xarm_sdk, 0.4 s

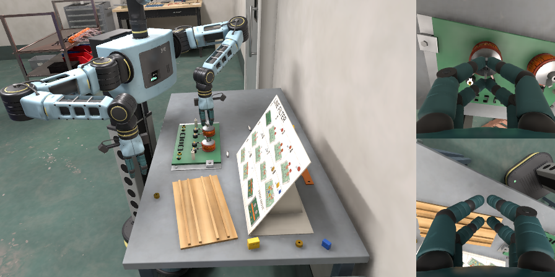R 301 -400 150, 0 0 -100, -81 59 0, 3, tips 19 -9 131, 19 9 131, -19 9 131, -19 -10 131. L 280 83 75, 0 0 -100, 62 -78 0, 0, tips 18 8 130, 19 -6 131, -19 -5 130, -19 4 130. Base. Camera 882 -922 713, -44 73 -53, 87 48 -6
right.set_servo_cartesian([300.5, -400.1, 150.0, 179.7, 0.0, -126.3])
right.set_gripper_position(19)
right.move_thumb(18.7, -9.3, 130.9)
right.move_index(18.6, 9.4, 131.3)
right.move_middle(-18.6, 9.1, 131.1)
right.move_ring(-18.6, -9.7, 131.0)
left.set_servo_cartesian([279.8, 82.7, 75.0, -179.8, 0.1, 38.5])
left.set_gripper_position(0)
left.move_thumb(18.4, 7.9, 130.1)
left.move_index(18.6, -6.1, 130.7)
left.move_middle(-18.6, -4.8, 129.7)
left.move_ring(-18.6, 4.2, 129.7)
base.move(0.0, 0.0, 0.0)

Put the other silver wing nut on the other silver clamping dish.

right.set_servo_cartesian([300.5, -400.0, 150.0, 179.8, -0.1, -126.3])
right.set_gripper_position(22)
right.move_thumb(18.7, -9.5, 131.0)
right.move_index(18.6, 10.0, 130.7)
right.move_middle(-18.6, 9.3, 131.0)
right.move_ring(-18.6, -9.4, 130.9)
left.set_servo_cartesian([280.1, 82.0, 73.8, -179.9, 0.1, 38.5])
left.set_gripper_position(21)
left.move_thumb(18.5, 10.9, 130.2)
left.move_index(18.6, -9.2, 130.9)
left.move_middle(-18.6, -7.8, 130.0)
left.move_ring(-18.6, 7.0, 129.9)
base.move(0.0, 0.2, 0.0)
